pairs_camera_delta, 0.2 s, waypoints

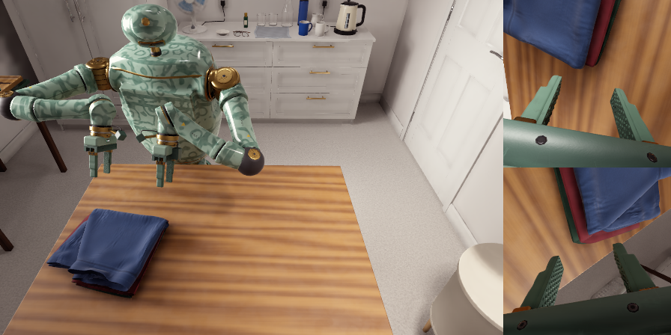R -505 14 1081, -10 98 18, -16 17 -97, 60. L -282 43 1049, -11 97 20, 15 -18 97, 60. Base. Camera 866, 0 -77 -64

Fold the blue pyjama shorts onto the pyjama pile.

R: position x=+1 y=-4 z=+1 rotation rx=-0.3 ry=+0.0 rz=+0.0 | L: position x=+1 y=-4 z=+1 rotation rx=-0.3 ry=+0.0 rz=+0.1 | base forward=-42 left=+0 turn_left=+0.0
